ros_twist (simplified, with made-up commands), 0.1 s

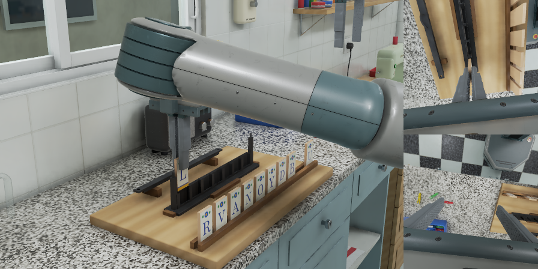R 451 -400 338, 0 0 -100, 0 100 0, 128. L 594 197 132, 0 0 -100, -100 0 0, 6. Base. Camera -55 1019 531, 56 -77 -30, -82 -58 -2

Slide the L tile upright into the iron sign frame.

right_twist: {linear: {x: 0.000, y: 0.000, z: 0.000}, angular: {x: 0.00, y: 0.00, z: 0.00}}
right_gripper: {position: 0.128}
left_twist: {linear: {x: 0.001, y: -0.003, z: -0.092}, angular: {x: 0.00, y: 0.00, z: 0.00}}
left_gripper: {position: 0.000}
cmd_vel: {linear: {x: 0.000, y: 0.000}, angular: {z: 0.00}}
